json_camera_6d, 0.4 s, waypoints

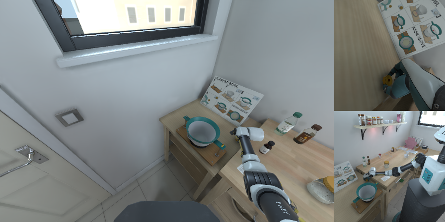R 527 211 822, 15 77 62, 24 -64 73, 13, tips 15 27 124, 15 67 125, 6 44 66, -10 40 59, -21 40 53. Base. Head 0 41. Camera 719, 0 -75 -66
{"arm": {"position": [0.527, 0.211, 0.822], "rotation": [-0.960, -0.042, 0.278, 0.240, -0.639, 0.731], "gripper": 0.013, "thumb": [0.015, 0.027, 0.124], "index": [0.015, 0.067, 0.125], "middle": [0.006, 0.044, 0.066], "ring": [-0.010, 0.040, 0.059], "little": [-0.021, 0.040, 0.053]}, "base": [0.000, 0.000, 0.000], "head": [-0.001, 0.719]}

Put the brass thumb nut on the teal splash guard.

{"arm": {"position": [0.527, 0.208, 0.819], "rotation": [-0.960, -0.042, 0.278, 0.240, -0.636, 0.733], "gripper": 0.000, "thumb": [0.016, 0.043, 0.119], "index": [0.017, 0.050, 0.120], "middle": [0.006, 0.044, 0.064], "ring": [-0.010, 0.041, 0.057], "little": [-0.021, 0.041, 0.052]}, "base": [0.000, 0.000, 0.000], "head": [-0.001, 0.719]}
